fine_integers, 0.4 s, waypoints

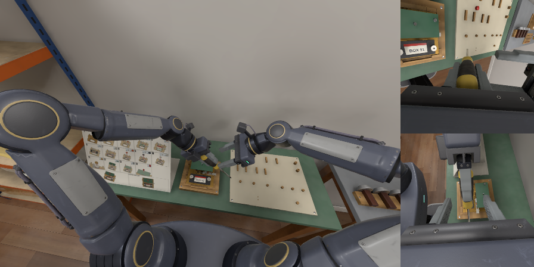R 376 -27 1103, 0 71 -71, 100 0 0, 62. L 375 13 1063, -2 -65 -76, 1 -76 65, 29. Base. Camera 51 11 1589, 66 10 -74, 14 -99 0
37590,-2673,110256,-17571,-17604,-7302,6222,37538,1317,106253,24291,51,-299,2903,0,0,0

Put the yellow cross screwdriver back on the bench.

37618,1005,106504,-17568,-17603,-7294,6222,37551,1335,106264,24285,41,-303,0,-1,3,1
